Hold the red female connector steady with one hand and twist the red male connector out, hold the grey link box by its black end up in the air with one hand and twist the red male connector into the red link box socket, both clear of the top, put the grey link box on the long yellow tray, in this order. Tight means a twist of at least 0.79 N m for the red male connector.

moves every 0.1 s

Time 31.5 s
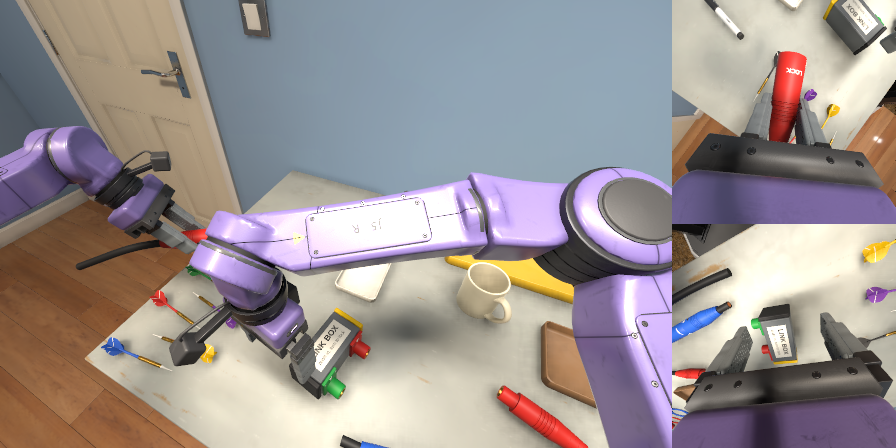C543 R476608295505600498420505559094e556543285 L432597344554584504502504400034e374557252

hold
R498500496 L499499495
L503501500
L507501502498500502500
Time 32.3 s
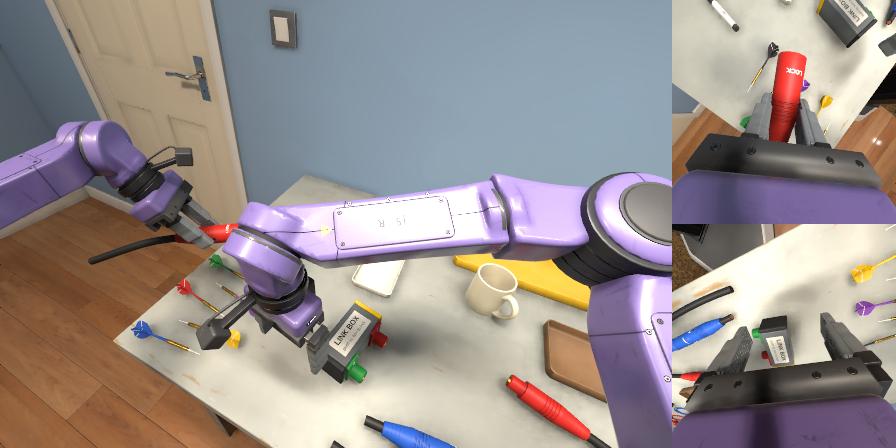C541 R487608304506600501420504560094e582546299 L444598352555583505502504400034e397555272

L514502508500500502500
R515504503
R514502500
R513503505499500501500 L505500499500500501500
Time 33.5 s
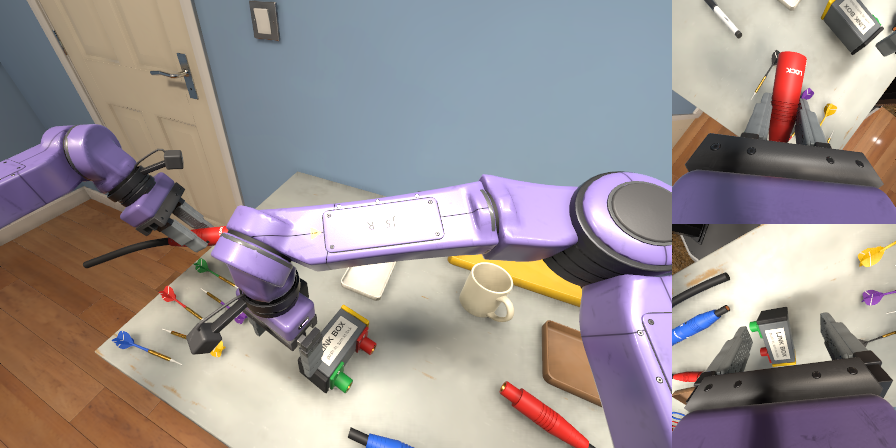C542 R480609299503600499420503560094e565545290 L437598347554584505502504400034e381556259

R514521491502500502500
R518526491
R518527493501500502500
R515524495
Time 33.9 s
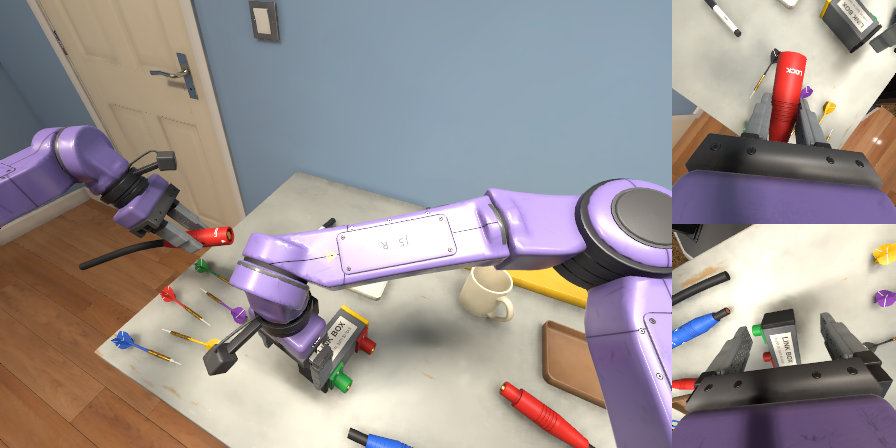C542 R484616297501600501420501560094e570548291 L435597346554584505502504400034e380557258

R511518497500500501500
R507511498
hold
hold
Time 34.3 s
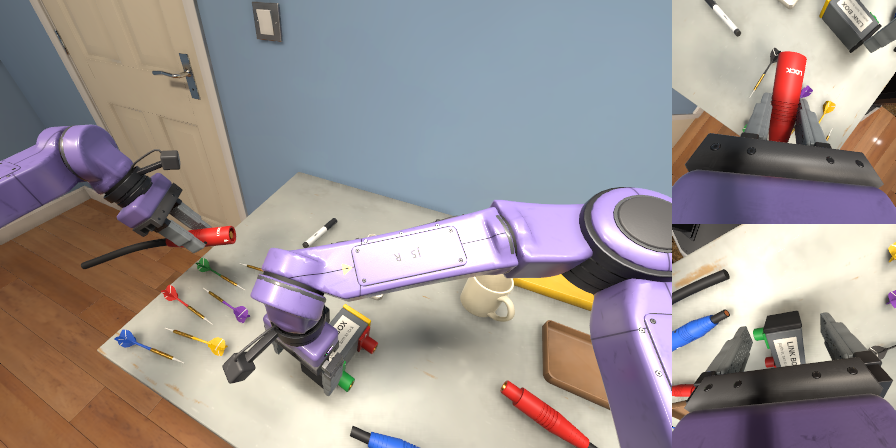C542 R488620298501600501420500560094e575551293 L437598347554584505502504400034e382556260

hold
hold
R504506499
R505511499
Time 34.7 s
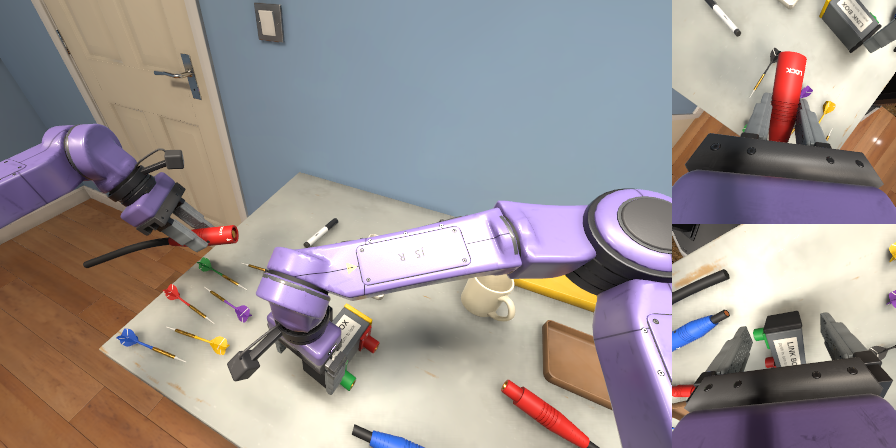C542 R489621299500600501420500560094e577551294 L438598348554584505502504400034e384556261

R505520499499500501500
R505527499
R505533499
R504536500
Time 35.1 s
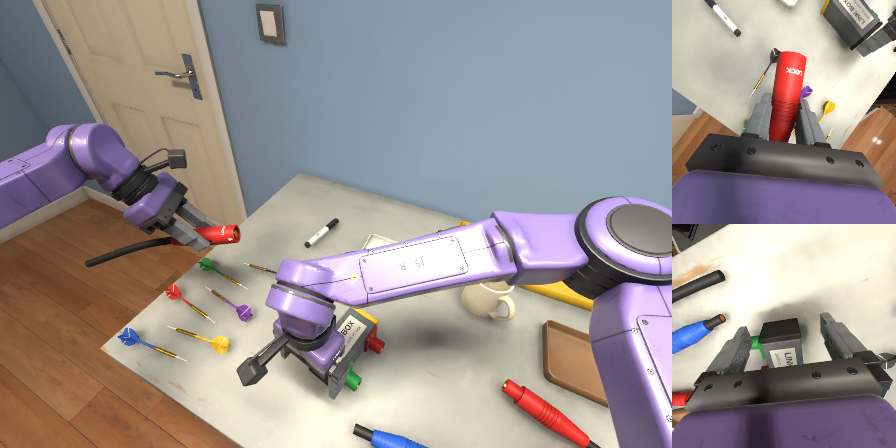C542 R491627299500600500420500560094e579555295 L439598348554584505502504400034e386556263

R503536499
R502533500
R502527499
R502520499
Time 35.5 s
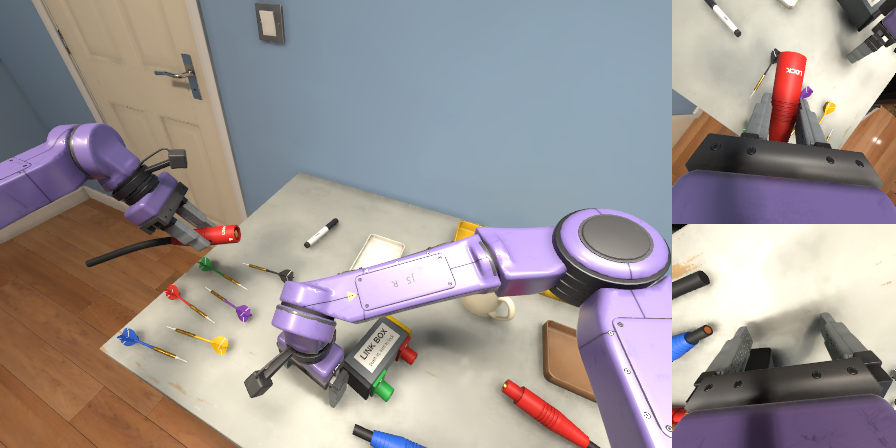C542 R490638299500600500420500560094e577560297 L439598348554584505502504400034e385556262

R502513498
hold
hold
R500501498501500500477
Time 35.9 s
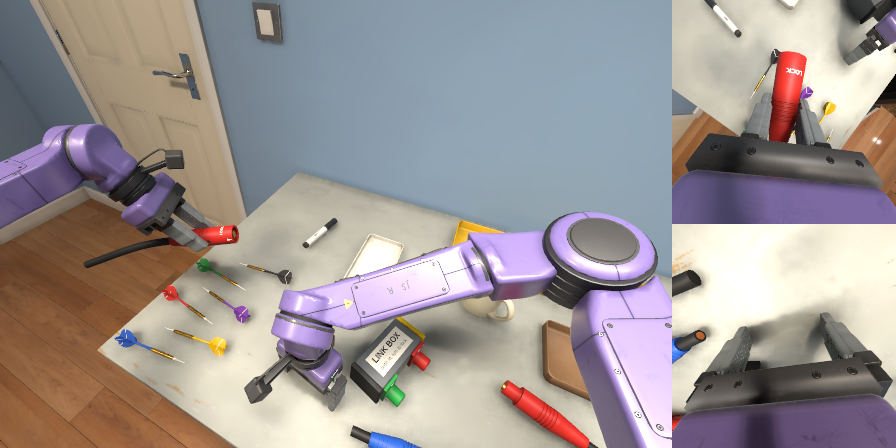C542 R489640298499600500420500560094e574561296 L438598347554584505502504400034e383556261

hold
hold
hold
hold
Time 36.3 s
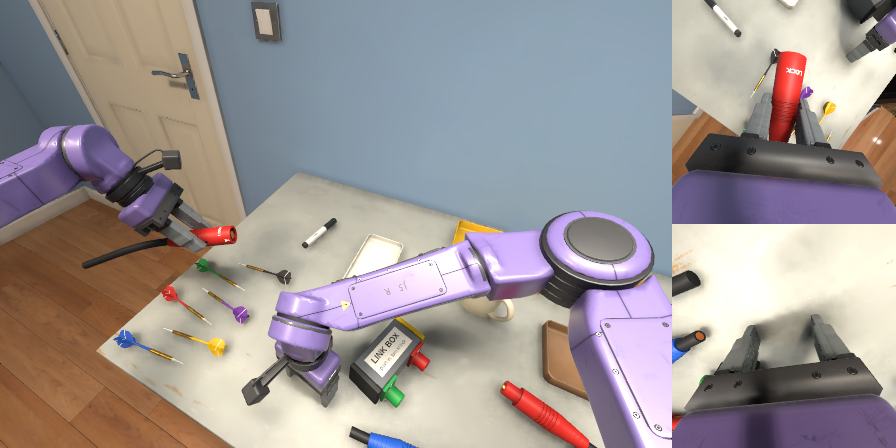C542 R488640298500600500420500560071e573561296 L437598347554584505502504400034e382556259

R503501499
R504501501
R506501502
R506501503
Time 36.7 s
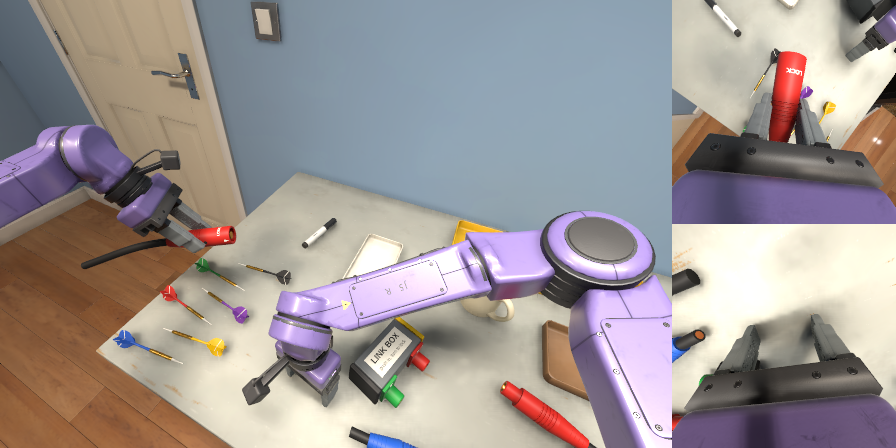C542 R489640298500600500420500560071e573561296 L436598346554584505502504400034e381556259

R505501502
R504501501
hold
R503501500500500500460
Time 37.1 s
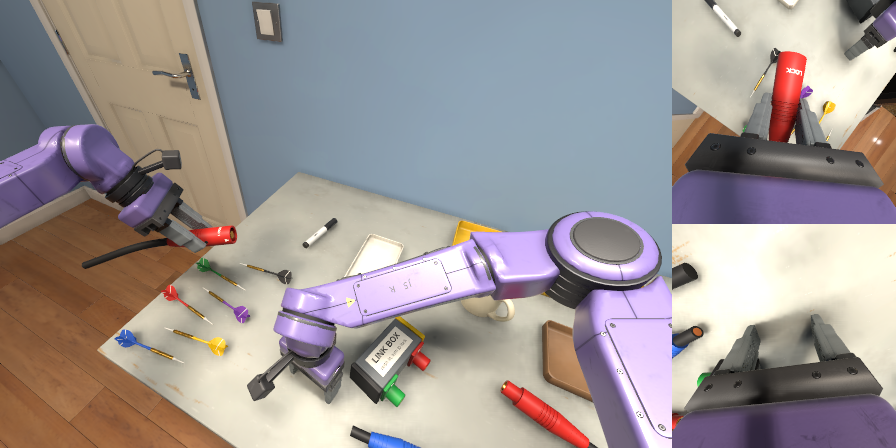C542 R490640299500600500420499560071e575561296 L437598347554584505502504400034e382556260

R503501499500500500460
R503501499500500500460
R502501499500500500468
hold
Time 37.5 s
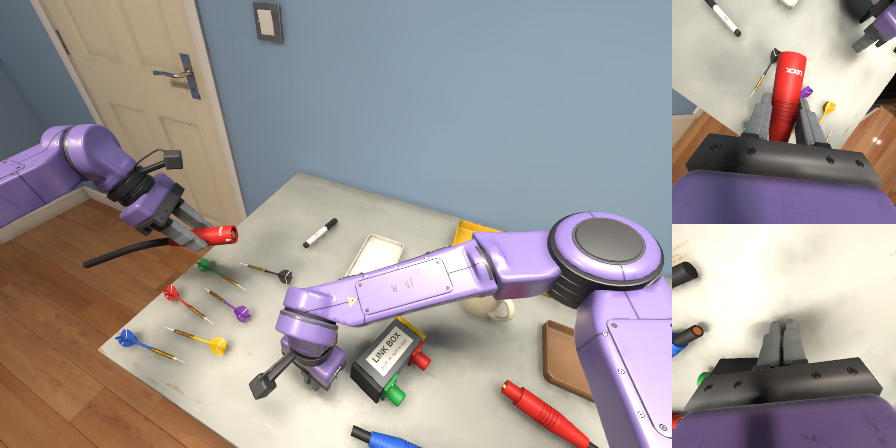C542 R491640300500600500420500560008e576561296 L438598347554584505502504400034e383556261

R502501499
hold
hold
R503497498500500500540
R504492498500500500540
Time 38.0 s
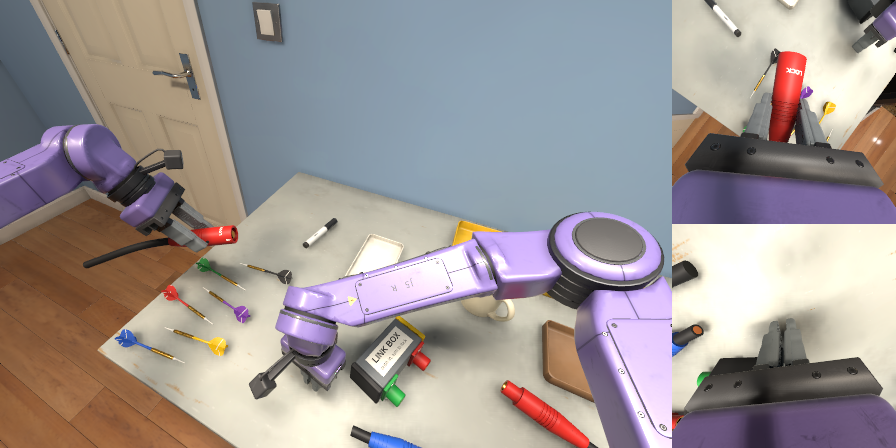C542 R491640300499600500420500560009e576561296 L438598347554584505502504400034e383556260

R506483498500501500540
R509475497500502500540
R515469495500503500539
R521467493500504500500
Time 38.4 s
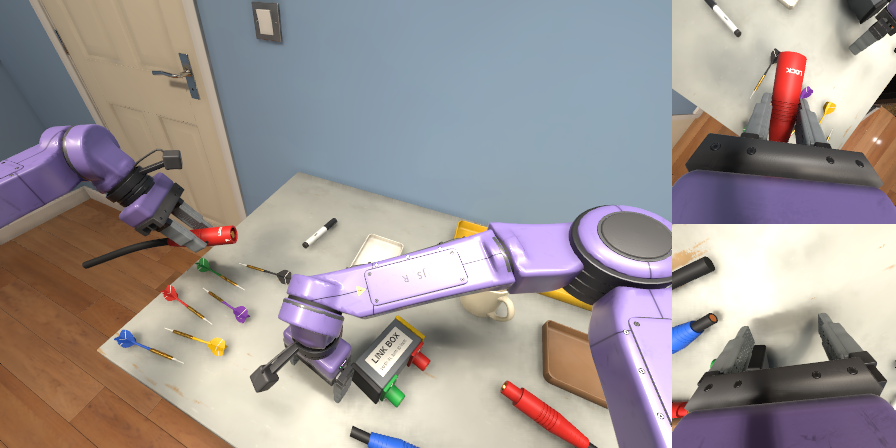C542 R493632299499600500421499561088e578558294 L437598347554584505502504400034e382556260

R531471492500506500500
R538476490500507500500
R543483490500508499500
R542488490500508499500
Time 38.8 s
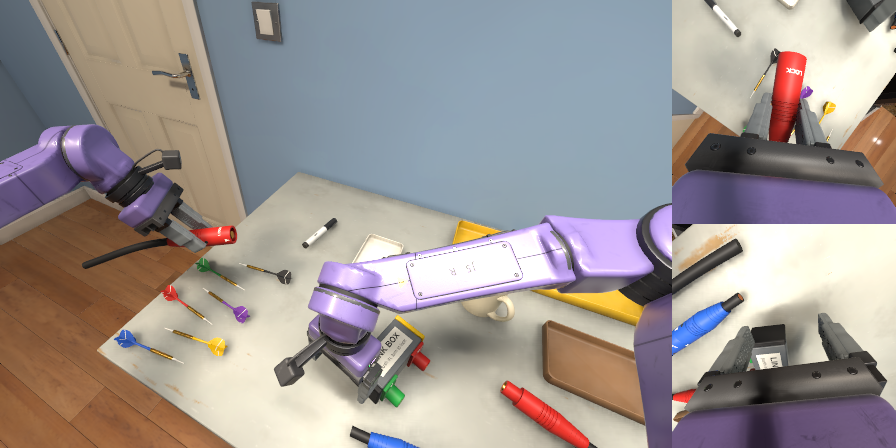C542 R503625296499600500426499567088e589553290 L437598347554584505502504400034e382556260

R535493491500507499500
R526496493
R516499495
hold
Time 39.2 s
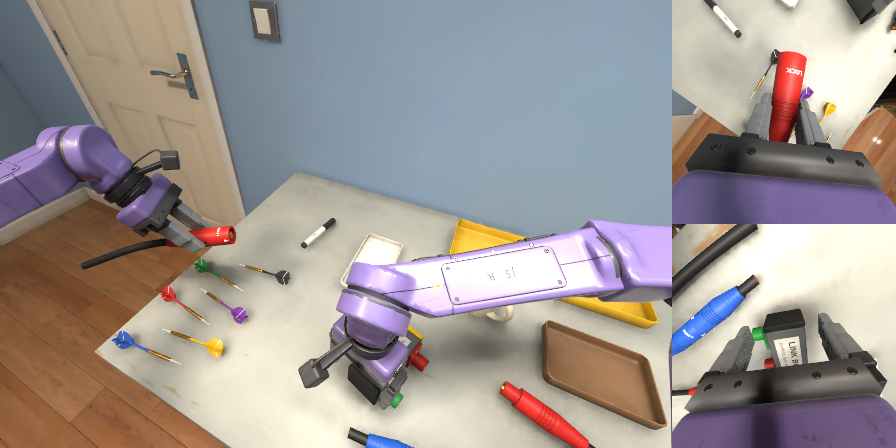C542 R510623294499600500429499570088e595552284 L436598346554584505502504400034e380556258

hold
R500500496
hold
hold
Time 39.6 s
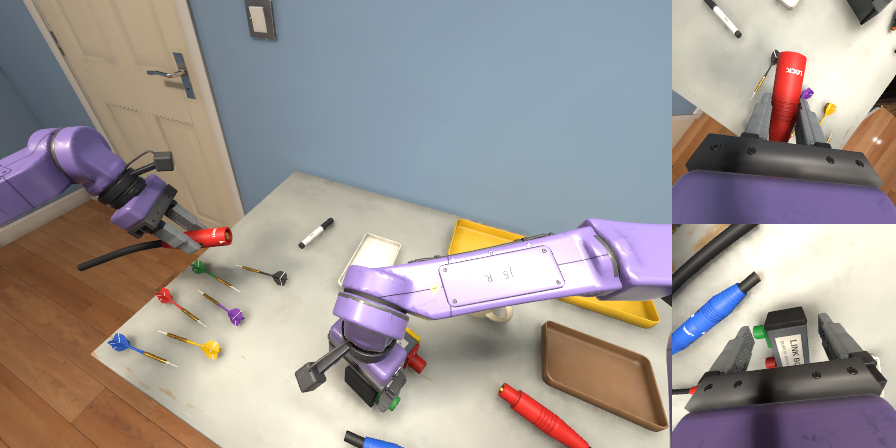C543 R508623292499600500429500570088e592551283 L434597344554584505502504400034e377557255

R496502495
R493506494500501500500
R491513493
R491520493 L499500495
